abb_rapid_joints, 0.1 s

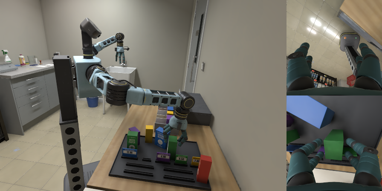R joints 61 90 -69 79 -85 90 -157, 365 -578 958, -12 8 -99, 82 -55 -14, 54, tips 19 -35 131, 19 35 131, -19 35 131, -19 -35 131. L joints 144 73 -111 105 -67 116 -56, 381 359 1221, 0 0 -100, 0 -100 0, 112, tips 19 66 131, 19 -66 131, -19 -66 131, -19 66 131. Torso joints 732. Base. Camera -73 -1109 1431, 41 85 -34, 90 -42 4
T_ROB_R: MoveAbsJ [61.3,89.9,-69.0,79.2,-85.5,89.9,-157.1], vmax, fine, tool0;
T_ROB_R: g_MoveTo 53.6;
T_ROB_R: Set_thumb [18.6,-34.8,130.8];
T_ROB_R: Set_index [18.6,35.0,131.2];
T_ROB_R: Set_middle [-18.6,34.9,131.0];
T_ROB_R: Set_ring [-18.6,-34.8,130.8];
T_ROB_L: MoveAbsJ [143.6,72.7,-110.9,104.5,-66.6,115.5,-55.7], vmax, fine, tool0;
T_ROB_L: g_MoveTo 111.7;
T_ROB_L: Set_thumb [18.6,66.1,131.0];
T_ROB_L: Set_index [18.6,-66.1,131.0];
T_ROB_L: Set_middle [-18.6,-66.1,131.0];
T_ROB_L: Set_ring [-18.6,66.1,131.0];
Set_torso [732.4];
Set_base [0.0,0.0,0.0];

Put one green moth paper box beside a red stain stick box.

T_ROB_R: MoveAbsJ [60.6,89.8,-69.6,79.0,-85.3,88.6,-157.2], vmax, fine, tool0;
T_ROB_R: g_MoveTo 45.1;
T_ROB_R: Set_thumb [18.6,-29.8,129.8];
T_ROB_R: Set_index [18.6,27.0,130.2];
T_ROB_R: Set_middle [-18.6,26.9,130.0];
T_ROB_R: Set_ring [-18.6,-26.8,129.8];
Set_base [0.1,0.1,0.0];
